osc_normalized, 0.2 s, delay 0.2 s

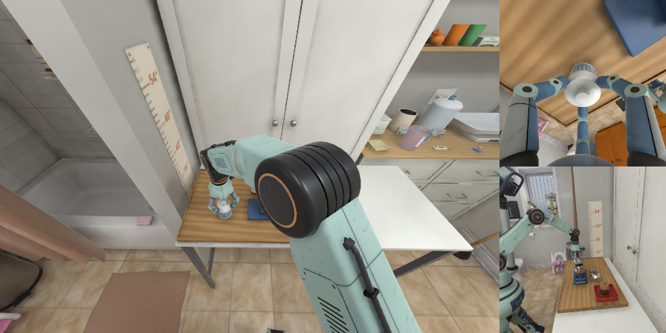R 425 393 946, 1 1 -100, -88 -47 -1, 50, tips 0 -33 146, 28 16 146, -29 17 146. Base. Camera 54 224 1533, 72 12 -69, 16 -99 0

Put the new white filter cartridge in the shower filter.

[0.019, -0.079, 0.223, -0.001, 0.000, -0.042, 0.51, 0.000, 0.000, 0.000, 0.000, 0.000, 0.000, 0.000, 0.000, 0.000, 0.000, 0.000, 0.000]
